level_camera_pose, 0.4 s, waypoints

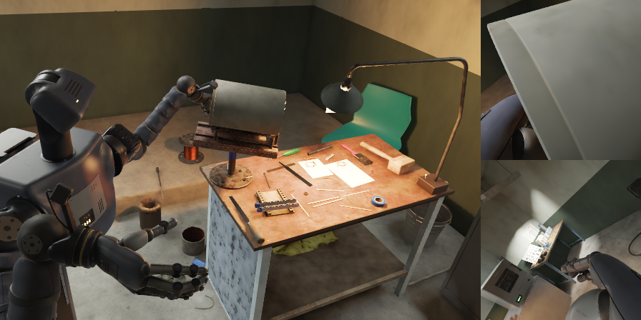R -54 492 498, 86 10 51, 50 10 -86, 96, tips 15 -12 123, 21 106 124, 4 106 125, -13 107 122, -28 104 102. L -48 797 1576, 37 93 -5, -25 4 -97, 17, tips 15 -30 125, 21 -63 126, 4 -62 125, -13 -63 122, -28 -65 109. Base. Camera 1135, 4 54 84, 100 -7 0
R486623374586510551550510414096t500500500i500500500m500500500r500500500l500500500 L488699644537593495475504403017t500500500i500500500m500500500r500500500l500500500 B500500500

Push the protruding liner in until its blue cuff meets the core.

R487623375 L491700644538593496476505403018i500499500r500500499l500501500
